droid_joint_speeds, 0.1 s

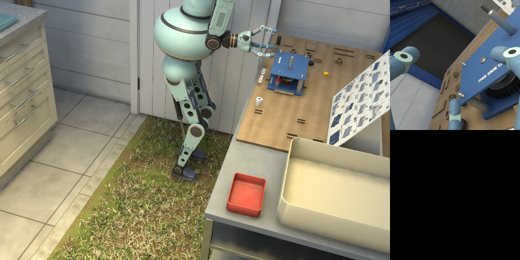R joints 59 55 138 110 102 -18, 369 -211 993, 99 14 4, 5 -7 -100, 98, tips 0 -57 146, 50 29 147, -50 29 147. Torso joints 310. Base. Camera 460 -1946 1755, -18 79 -59, 96 27 8

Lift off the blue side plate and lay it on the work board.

[-0.09, 0.44, 0.01, 0.48, 0.28, -0.02, 0.31, 0.000, 0.000, 0.000, 0.000, 0.000, 0.000, 0.000, 0.000, 0.000, 0.000, 0.000, 0.000, 0.00]
